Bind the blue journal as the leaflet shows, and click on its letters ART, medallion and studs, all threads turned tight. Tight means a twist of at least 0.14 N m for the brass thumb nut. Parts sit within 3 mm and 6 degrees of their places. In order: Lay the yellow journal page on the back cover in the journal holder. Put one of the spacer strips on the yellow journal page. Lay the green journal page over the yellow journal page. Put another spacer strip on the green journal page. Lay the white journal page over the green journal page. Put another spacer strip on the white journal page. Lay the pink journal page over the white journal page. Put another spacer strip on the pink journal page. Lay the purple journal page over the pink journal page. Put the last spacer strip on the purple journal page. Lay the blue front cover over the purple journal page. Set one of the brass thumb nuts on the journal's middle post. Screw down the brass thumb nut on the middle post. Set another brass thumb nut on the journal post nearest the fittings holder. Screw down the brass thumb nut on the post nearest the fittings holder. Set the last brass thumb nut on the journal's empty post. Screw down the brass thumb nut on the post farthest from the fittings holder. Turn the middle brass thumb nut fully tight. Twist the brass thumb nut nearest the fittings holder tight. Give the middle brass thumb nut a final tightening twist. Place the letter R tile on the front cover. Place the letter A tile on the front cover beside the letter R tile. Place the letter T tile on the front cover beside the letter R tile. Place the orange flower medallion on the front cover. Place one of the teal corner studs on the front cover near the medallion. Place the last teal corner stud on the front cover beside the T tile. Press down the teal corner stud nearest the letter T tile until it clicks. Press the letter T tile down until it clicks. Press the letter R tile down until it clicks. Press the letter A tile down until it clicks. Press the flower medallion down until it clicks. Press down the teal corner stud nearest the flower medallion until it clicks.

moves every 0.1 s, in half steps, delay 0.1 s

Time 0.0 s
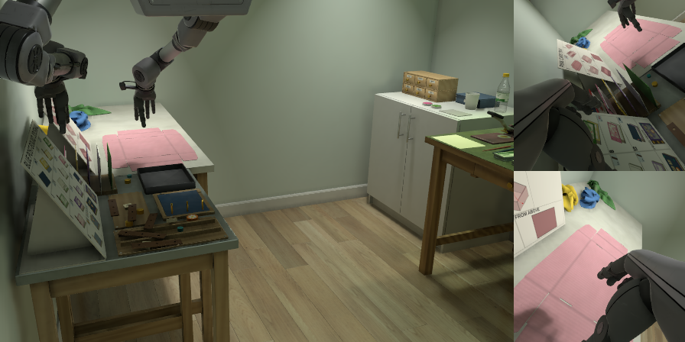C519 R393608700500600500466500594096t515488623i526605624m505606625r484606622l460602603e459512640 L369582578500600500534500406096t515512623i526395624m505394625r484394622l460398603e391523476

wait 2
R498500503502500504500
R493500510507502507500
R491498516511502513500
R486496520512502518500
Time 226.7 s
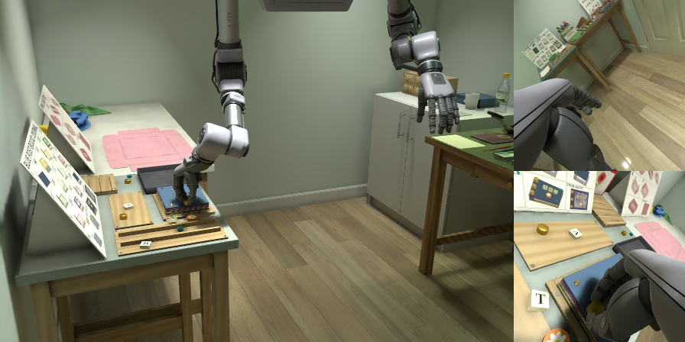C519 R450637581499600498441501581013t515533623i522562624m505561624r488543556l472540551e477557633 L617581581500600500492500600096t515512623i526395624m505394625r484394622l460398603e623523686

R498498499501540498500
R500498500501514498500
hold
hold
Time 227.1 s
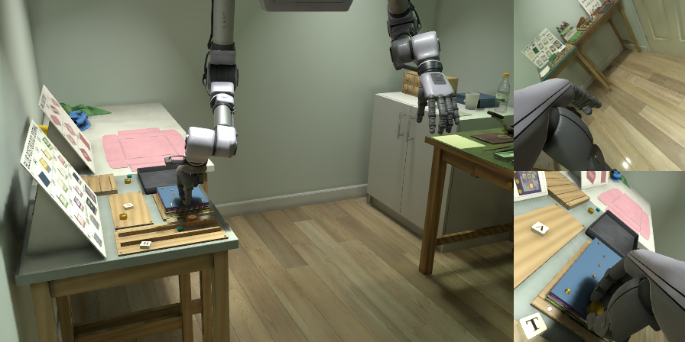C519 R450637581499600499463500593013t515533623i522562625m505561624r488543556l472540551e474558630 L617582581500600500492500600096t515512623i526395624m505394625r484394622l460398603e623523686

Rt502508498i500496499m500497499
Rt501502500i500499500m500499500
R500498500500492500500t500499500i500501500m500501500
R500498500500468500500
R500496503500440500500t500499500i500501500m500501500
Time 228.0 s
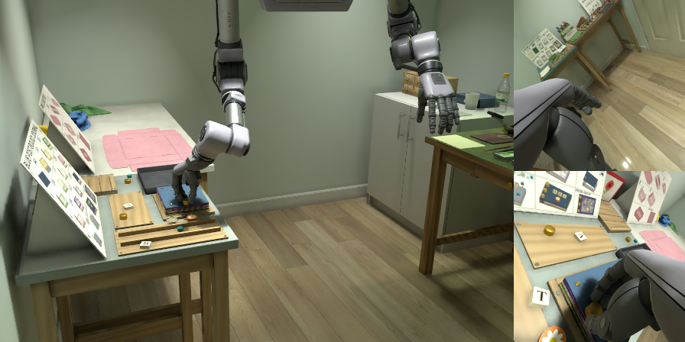C519 R450636581500600501406500533019t515530624i522564625m505564625r488543556l472540551e483553646 L617582581500600500492500600096t515512623i526395624m505394625r484394622l460398603e623523686

R503498500497386500500t500498500r500499505l500499504
R502500501498384499500i500501500m500502500r500498506l500499505
R500500503498384499500i500501500r500499505l500499505
R502498501497382500500t500499500r500499505l500499504
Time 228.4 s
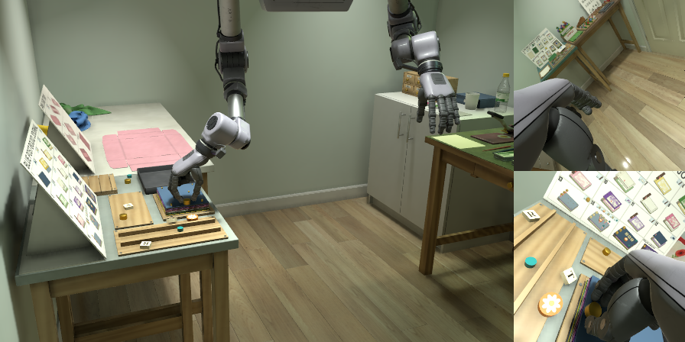C519 R450636581500600501413500451022t515528624i522565625m505566625r489541562l473538556e477545662 L617582581500600500492500600096t515512623i526395624m505394625r484394622l460398603e623523686

R502498501498384499500i500501500
R500500503500390497500
R499498502497414498500l500500501
R498498499497436498500
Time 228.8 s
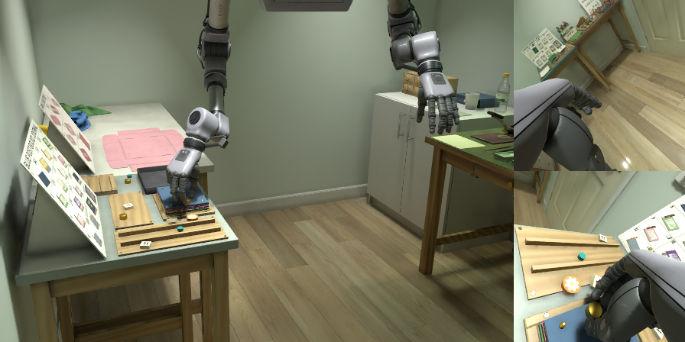C519 R451636581499600501467501406023t515528624i522566625m505566625r489540566l473538559e461538668 L617582581500600500492500600096t515512623i526395624m505394625r484394622l460398603e623523686

R498500499498450499500
R500500500500450500500
R499500502502448501500
R500500500500442500500
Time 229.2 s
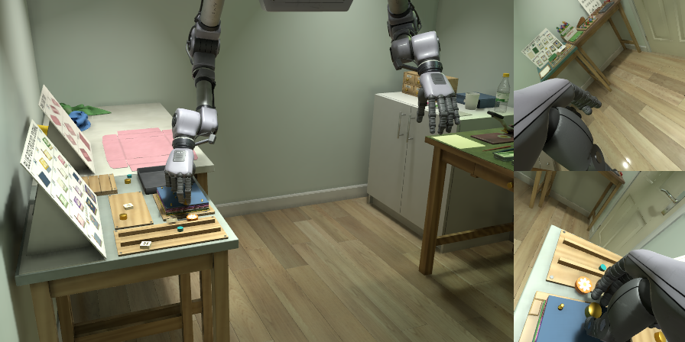C519 R450636581500600500506500400023t515528624i522566625m505566625r489540566l473538559e453536667 L617582581500600500492500600096t515512623i526395624m505394625r484394622l460398603e623523686

R500498500500438500500
R502498501501434498500
R502500501503424500500
R498500499503412500500
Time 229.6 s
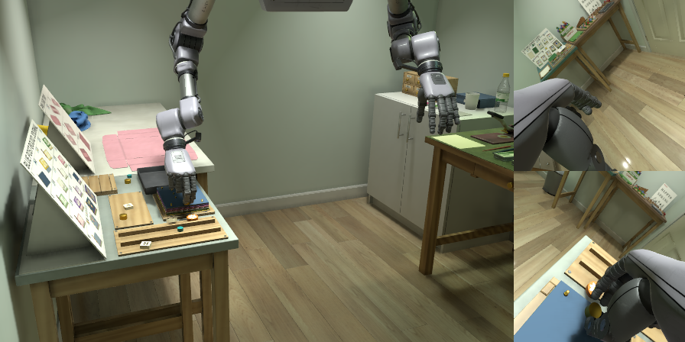C519 R451636582499600500551500414023t515528624i522566625m505566625r489540566l473538559e437533660 L617582581500600500492500600096t515512623i526395624m505394625r484394622l460398603e623523686

R497500500501404498500
R497498500501394498500
R498498499501384498500
R498500499503382500500
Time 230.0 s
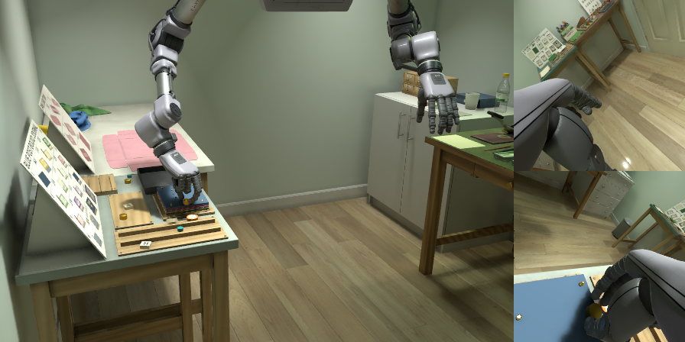C519 R450635582499600498599500483023t515528624i522566625m505566625r489540566l473538559e429536645 L617582581500600500492500600096t515512623i526395624m505394625r484394622l460398603e623523686

R498502499503384500500
R497502500503384502500
R497504500503382502500
R498506499503386502500
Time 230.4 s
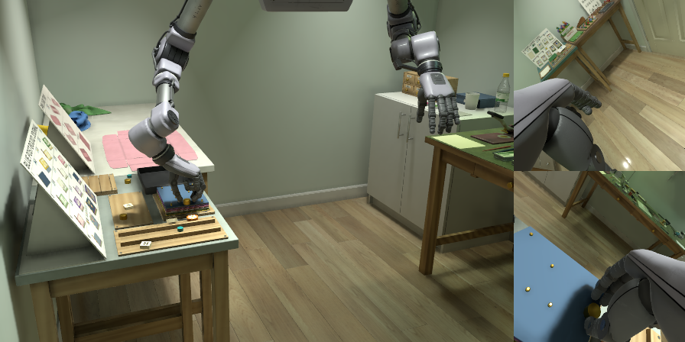C519 R450636581500600498583501556023t515528624i522566625m505566625r489540566l473538559e442548633 L617582581500600500492500600096t515512623i526395624m505394625r484394622l460398603e623523686

R500504497503394502500t500501500i500499500m500499500
R501504498502412504500t500502500
R500502500502436504500t500499500i500501500
R499502502504470505500t500502500i500498500m500497500
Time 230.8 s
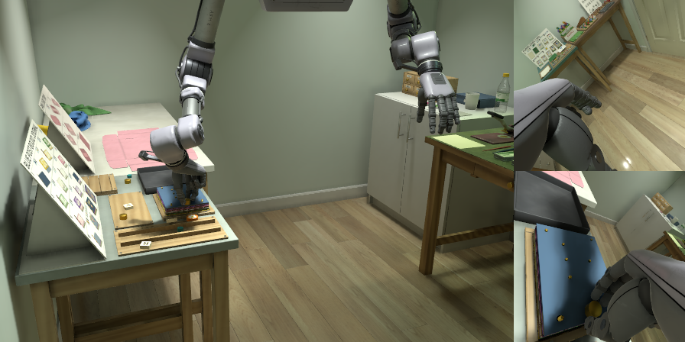C519 R450637581502600499525501597021t515529624i522565625m505565625r489540566l473538559e459556627 L617581581500600500492500600096t515512623i526395624m505394625r484394622l460398603e623523686

R499500502502492504500t500503500i500497500m500496500
Rm500496500
Rt500503500i500497500
R500500500t500502500i500501500m500500499
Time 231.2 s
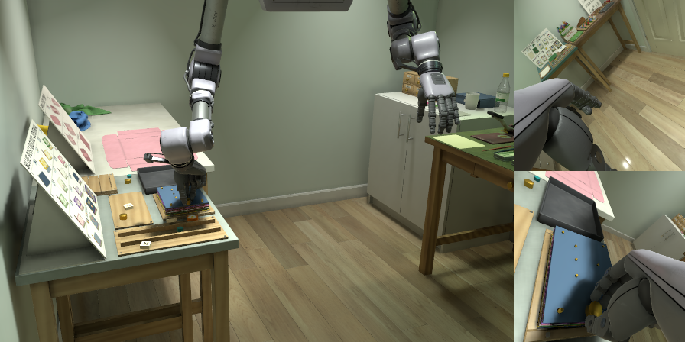C519 R450637581500600500518500598017t515530624i522563625m505561625r489540566l473538559e461556627 L617582581500600500492500600096t515512623i526395624m505394625r484394622l460398603e623523686

Rt501507498i500498499m500498499r500500498l500500498
Rt501512496i500495498m500495498r500500497
R499502502500514500500t501512496r500500497l500500497
R499502502500542500500t501512497i500495499m500494498r500500497
R499502502500570500500r500500497l500500498
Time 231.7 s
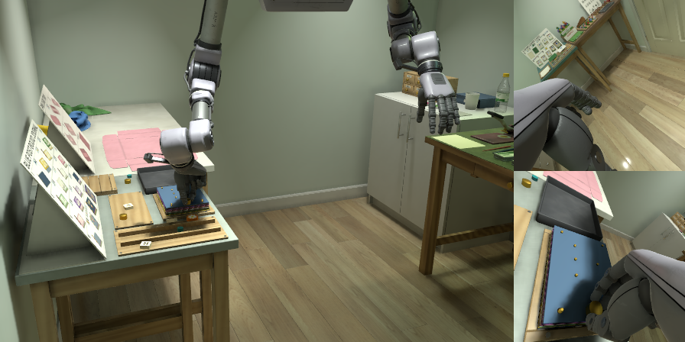C519 R450637581500600500526500597014t515532623i522562624m505561624r489540563l473538557e457555627 L617581581500600500492500600096t515512623i526395624m505394625r484394622l460398603e623523686

R500502503500594500500l500500498
R499502504500612500500i500495499r500501497l500500498
R499500504498618499500l500501498
R500500503500620497500
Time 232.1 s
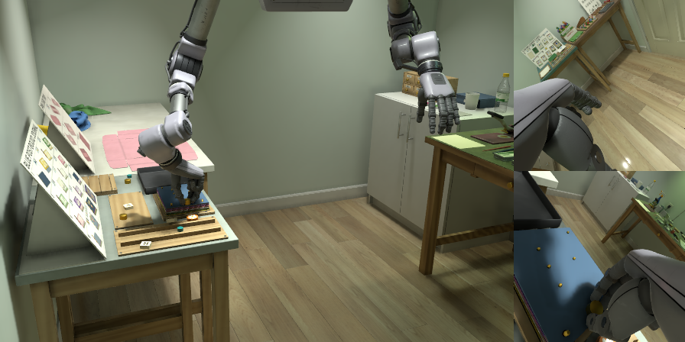C519 R450637581499600500589501546013t514533624i522562625m505560624r488541558l473538554e439546634 L617582581500600500492500600096t515512623i526395624m505394625r484394622l460398603e623523686

R502500504500618497500r500501498l500501498
R502500504498620499500
R503502502498618499500
R503502502498614499500t504511496r500501499l500501499
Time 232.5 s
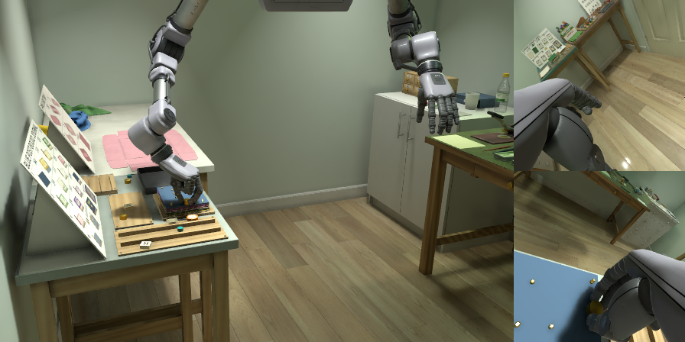C519 R450637581499600501592501461013t514533624i522562625m505560624r488542557l473539552e430535648 L617582581500600500492500600096t515512623i526395624m505394625r484394622l460398603e623523686

R502500501498606499500
R502500501497596500500
R503500500497580500500
R503500500497568500500i499493498
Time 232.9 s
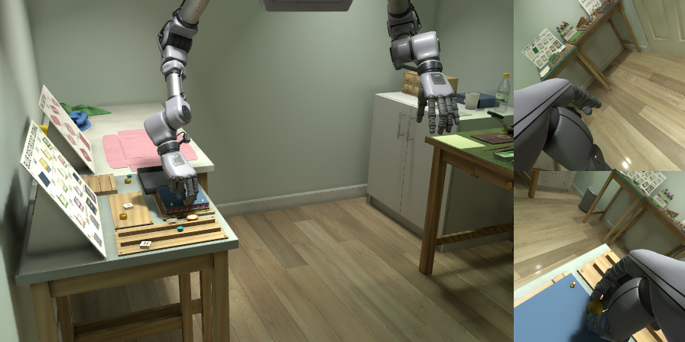C519 R450637582500600501550501413013t515533623i522562625m505560625r488543556l472540551e441534662 L617582581500600500492500600096t515512623i526395624m505394625r484394622l460398603e623523686

R501500498497562500500
R503500500497560500500
R503500500499554502500
R504500498499550502500
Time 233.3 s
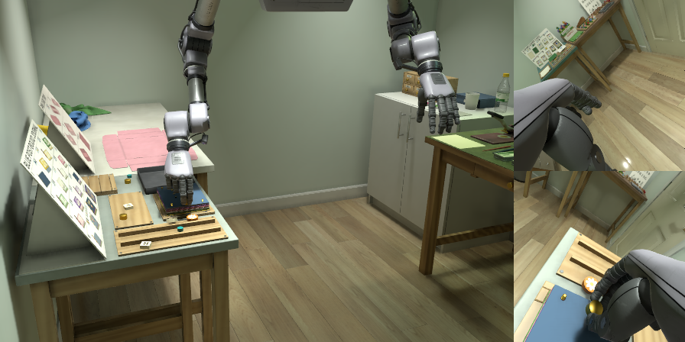C519 R450637582501600501502501400013t515533623i522562625m505560624r488543556l472540551e456537667 L617581581500600500492500600096t515512623i526395624m505394625r484394622l460398603e623523686

R502500497499546502500
R504500498499546502500
R501500498497550500500
R501500498497558500500
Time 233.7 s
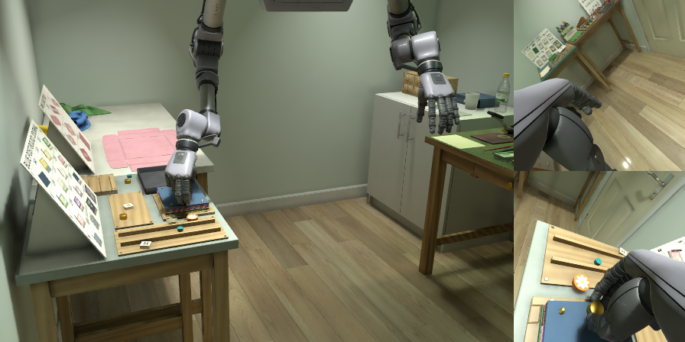C519 R451637581500600500472500404013t515533623i522561625m505560625r488543556l472540551e462539667 L617582581500600500492500600096t515512623i526395624m505394625r484394622l460398603e623523686

R501500498500560500500
R501500498500538500500
R500498500500512500500
R499500502500502500500
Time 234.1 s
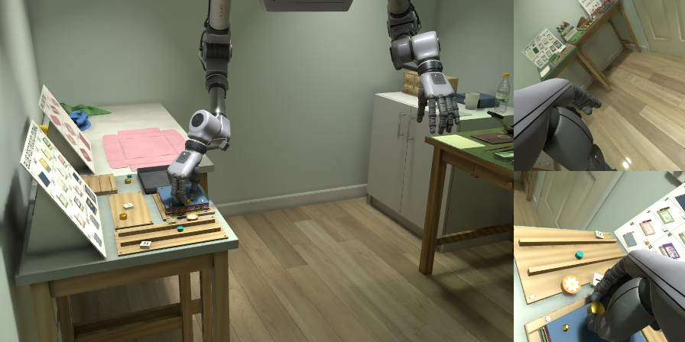C519 R451637581500600500443500418013t515533623i522561625m505561625r488543556l472540551e468541666 L617582581500600500492500600096t515512623i526395624m505394625r484394622l460398603e623523686

R500500500
hold
R500500500500506500500
R500500500500528500500t502511497i500496498
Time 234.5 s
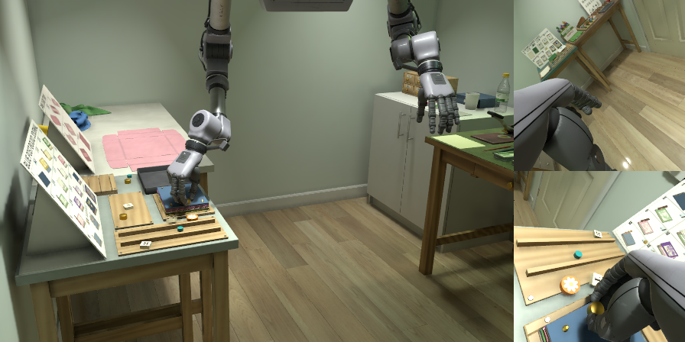C519 R451637581500600500442500419013t515533623i522561625m505561625r488543556l472540551e468541666 L617582581500600500492500600096t515512623i526395624m505394625r484394622l460398603e623523686

R500500500500550500500
R500500500500558500500
R498498499500560500500
R498500499500562500500
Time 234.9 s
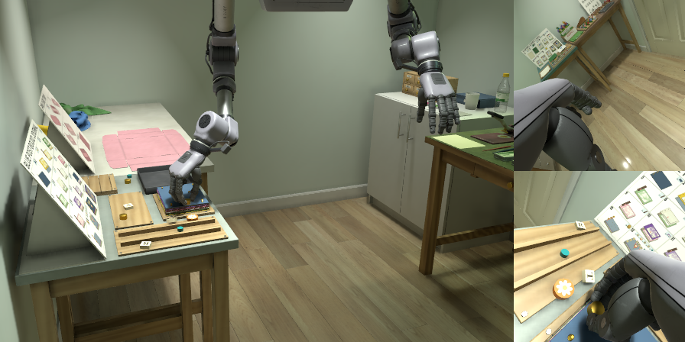C519 R451637581500600499414500450014t514533623i522561624m505561625r488543556l472540551e476545662 L617582581500600500492500600096t515512623i526395624m505394625r484394622l460398603e623523686

R500500500500560500500
R500498500502560501500
R498500499502560501500
R498500499500560500500
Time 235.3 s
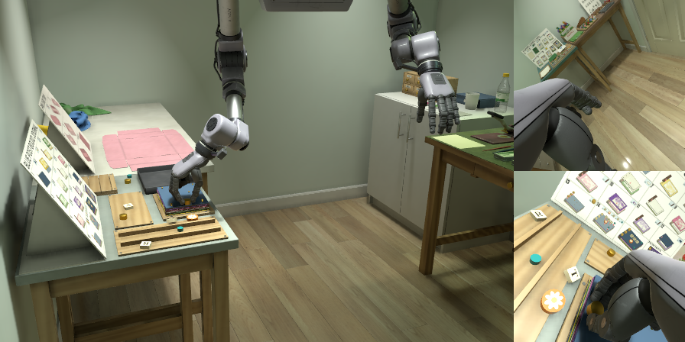C519 R450637581500600499401500486013t514533623i522562624m505561625r488543556l472540551e482549654 L617582581500600500492500600096t515512623i526395624m505394625r484394622l460398603e623523686

R500498497500560500500
R500498500502560501500
R500500500503560500500
R497500500501560498500
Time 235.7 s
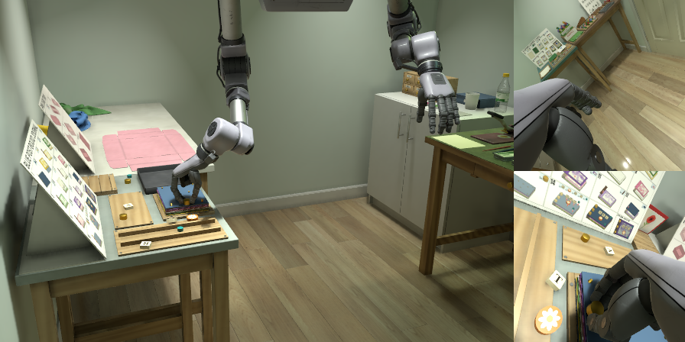C519 R451637581500600499405500532013t514533623i522561624m505561625r488543556l472540551e483554645 L617582581500600500492500600096t515512623i526395624m505394625r484394622l460398603e623523686

R497500500500556500500
R499500502502548501500
R500498500503534500500
R500498500501518498500t505511497m500494497
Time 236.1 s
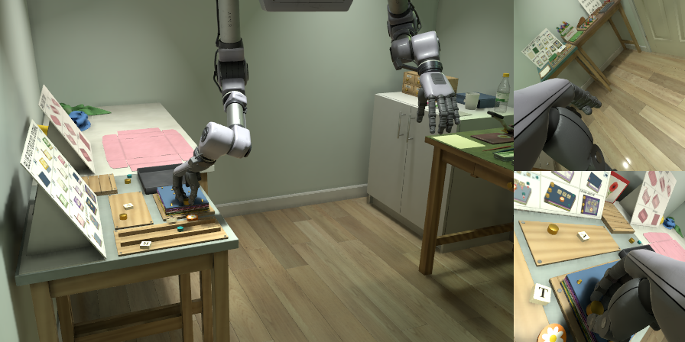C519 R450637581500600499424500565013t513533623i522561624m505561625r488543556l472540551e480556638 L617582581500600500492500600096t515512623i526395624m505394625r484394622l460398603e623523686

hold
hold
R498500499t503508498i500496499m500496498
Rt500502500i500499500m500499500
R498498499500494503500t499500500i500501500m500501500
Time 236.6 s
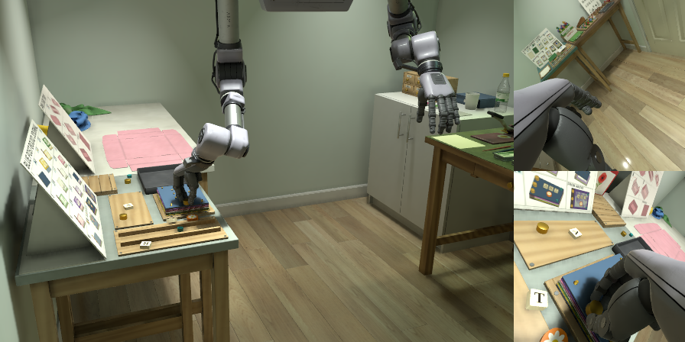C519 R450637581500600500427500569014t514532624i522562624m505560624r488543556l472540551e480556637 L617582581500600500492500600096t515512623i526395624m505394625r484394622l460398603e623523686

R501492498504468505500t500499500m500501500
R504488498506440509500i500501500m500501500
R504490501505412511500t500499500i500501500m500501500
R505494503503392510500t500498500i500502500m500502500
